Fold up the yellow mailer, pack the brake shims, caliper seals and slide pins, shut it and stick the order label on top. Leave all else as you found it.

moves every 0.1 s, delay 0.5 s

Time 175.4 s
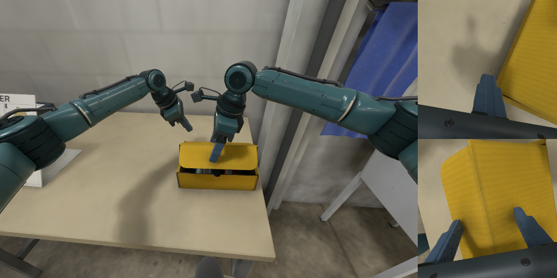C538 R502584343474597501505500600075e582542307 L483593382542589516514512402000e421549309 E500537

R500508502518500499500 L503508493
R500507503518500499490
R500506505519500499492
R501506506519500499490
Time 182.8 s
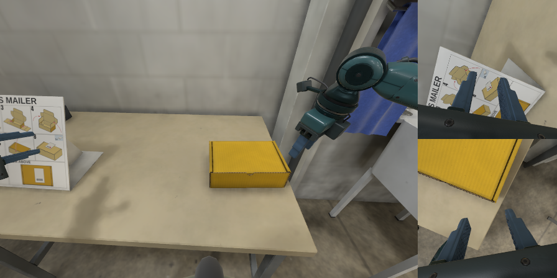C538 R559577335491599514583500556052e621538278 L392566330499545589514588455032e370545210 E500537

B499536494
B499536494
B499536494
B499537494
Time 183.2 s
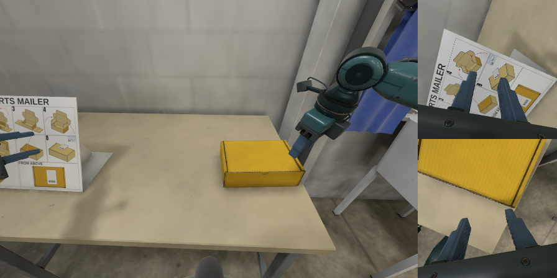C538 R559577335491599514583500556052e622538279 L392566330499545589514588455032e370545210 E500537

B499538494
B499540493
B498540493
B498540494
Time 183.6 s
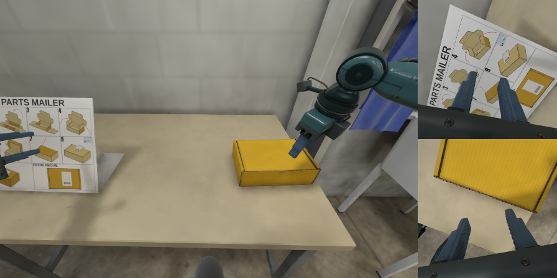C538 R559577335491599514583500556052e622538279 L392566330499545589514588455032e370545210 E500537

B499540494
B499541493
B499541493
B499541493
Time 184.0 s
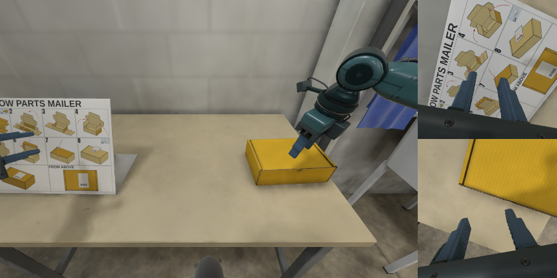C538 R559577335491599514583500556052e622538279 L392566330499545589514588455032e370545209 E500537

B499540493
B499541493
B499542493
B499541493
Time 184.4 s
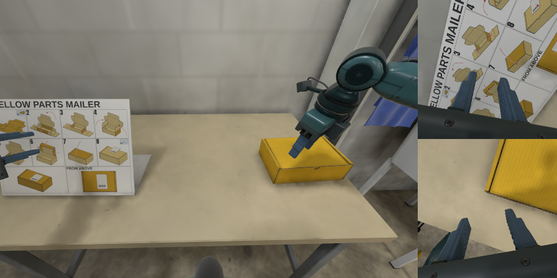C538 R559577335491599514583500556052e622538278 L392566330499545589514588455032e370545209 E500537

B499541493
B499541494
B498540494
B498539494
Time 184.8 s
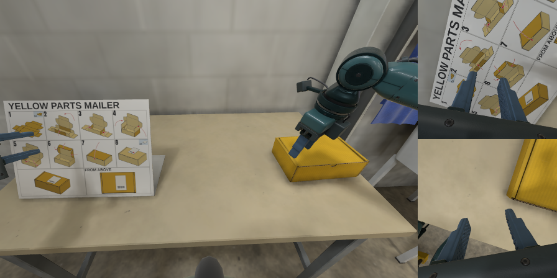C538 R559577335491599514583500556052e622538279 L392566330499545589514588455032e370545210 E500537

B499539493
B499539493
B499538494
B499537494
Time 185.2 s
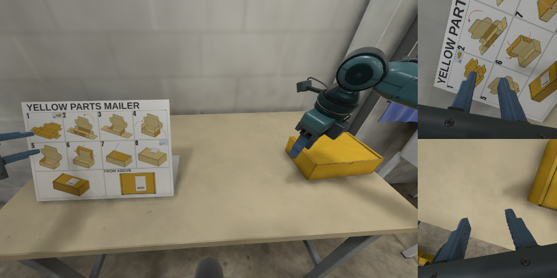C538 R559577335491599514583500556052e622538278 L392566330499545589514588455032e370545210 E500537

B499537494
B499536494
B499535494
B499533494
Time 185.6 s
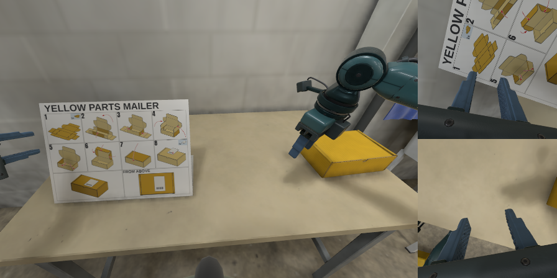C538 R559577335491599514583500556052e622538278 L392567330499545589514588455032e370545209 E500537

B499532495
B499531495
B499531495
B499529495
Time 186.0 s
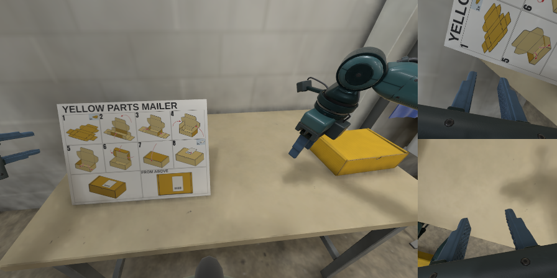C538 R559577335491599514583500556052e622538279 L392566330499545589514588455032e370545210 E500537

B499528495
B499527496
B500526496
B500524496
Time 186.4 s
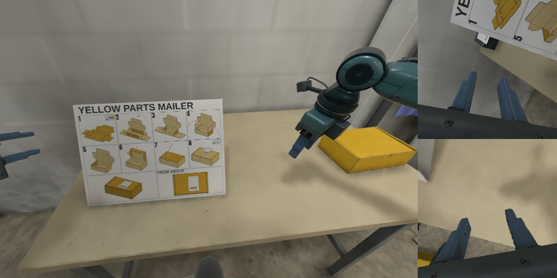C538 R559577335491599514583500556052e622538279 L392566330499545589514588455032e370545210 E500537

B499522496
B499520497
B499519497
B500518497
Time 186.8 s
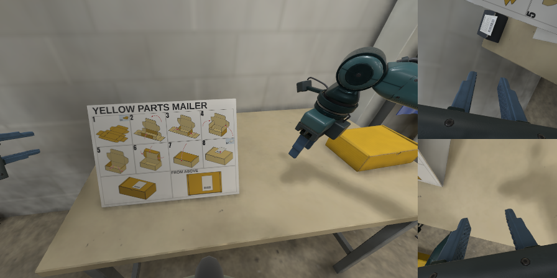C538 R559577335491599514583500556052e621538278 L392566330499545589514588455032e370545210 E500537

B500516497
B500514498
B499513498
B499512498
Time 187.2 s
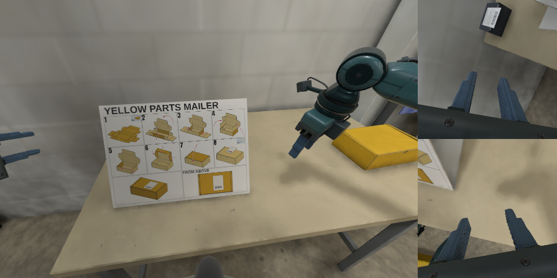C538 R559577335491599514583500556052e621538278 L392566330499545589514588455032e369545210 E500537

B500510498
B500508499
B500506499
B500504499
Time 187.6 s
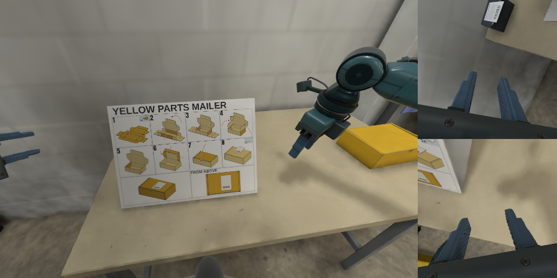C538 R559577335491599514583500556052e621538278 L392566330499545589514588455032e369545210 E500537

hold
hold
hold
hold
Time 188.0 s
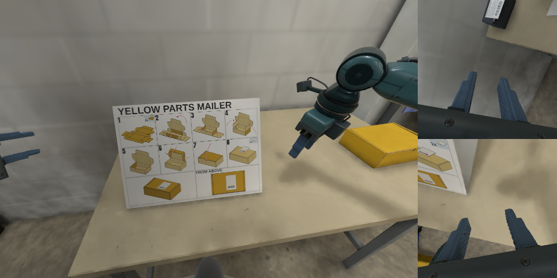C538 R559577335491599514583500556052e620538278 L392566330499545589514588455032e368545210 E500537

L511509521500503500500
L523518542500505500500
L528522551500506499500
L527521549500507499500
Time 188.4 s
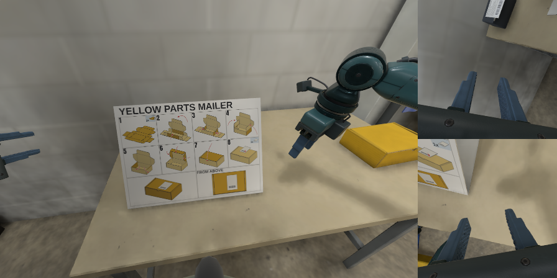C538 R559577335491599514583500556052e620538278 L392566330499545589514588455032e368545210 E500537

L527521549500507500500
L527521550500506500500
L527521549500506499500
L527520549501506499500e514504555
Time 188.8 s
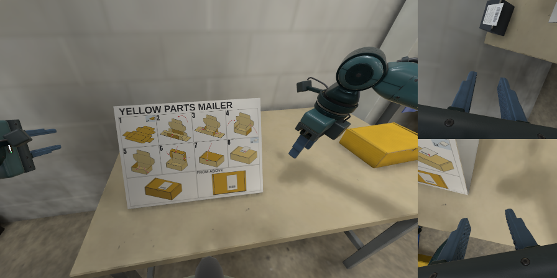C538 R559577335491599514583500556052e620537278 L398572341504545589512588454032e365545221 E500537

L527520549501507500500
L525518546500506500500
L516512529500504500500
L506504510
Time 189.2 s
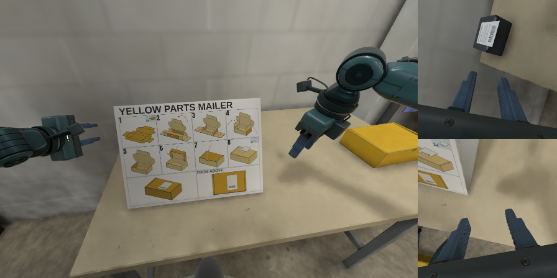C538 R559577335491599514583500556052e620537278 L410581363513546588508588453032e365545247 E500537

hold
hold
L501505505504500500500
L502509510507500500500
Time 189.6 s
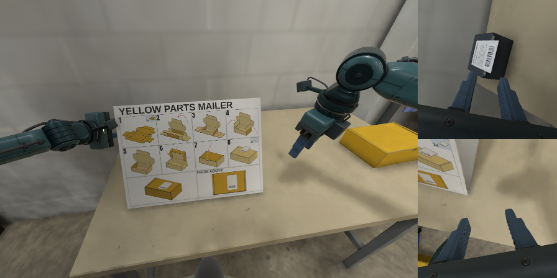C538 R559577335491599514583500556052e620537278 L421589383521545586504588453032e372547269 E500537

L503512511509500501500
L503510511509500501500
L503511510509500500500
L502510510508500500500
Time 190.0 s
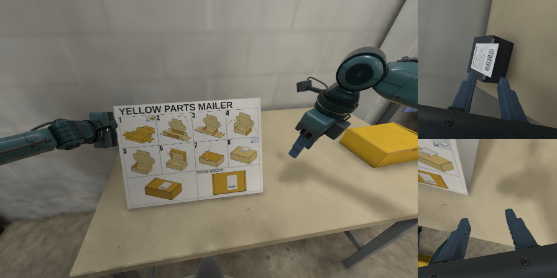C538 R559577335491599514583500556052e620538278 L421590384522544587504589454032e374548272 E500537

L503510509508500501500
L503508510508500501500
L503508510508500501500
L502507509508500500500
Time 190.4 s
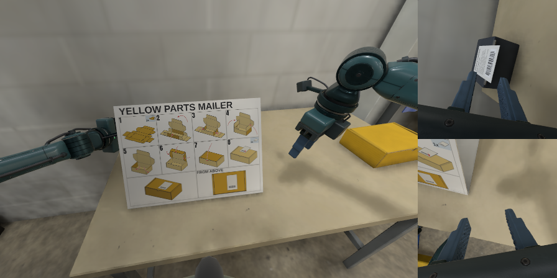C538 R559577335491599514583500556052e620538278 L423595388522533592503594465032e376557273 E500537

L502507509507500500500
L502507509506499501496
L503505512
L503503514501500500496
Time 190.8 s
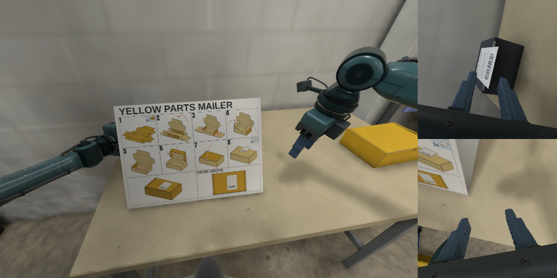C538 R559577335491599514583500556052e620538278 L424599393522523595502597477032e380569274 E500537

L504499516
L504500515
L503499510
hold
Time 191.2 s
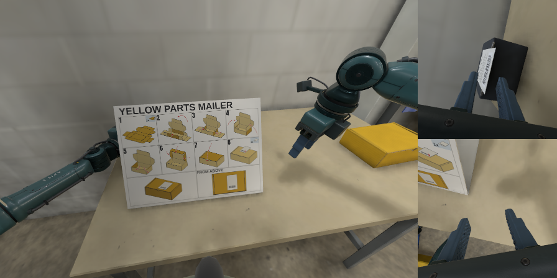C538 R559577335491599514583500556052e620537278 L425602397522514597501599486028e386582274 E500537

hold
L499501499500500500476
hold
L500500500
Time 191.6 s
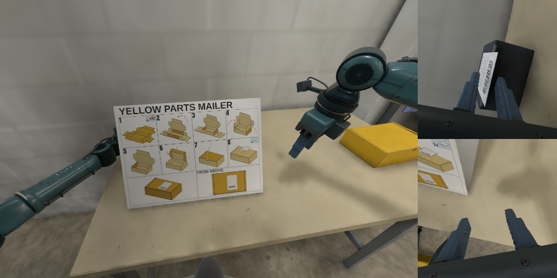C538 R559577335491599514583500556052e620538278 L427603403522514597501599486024e391583279 E500537

hold
hold
hold
hold
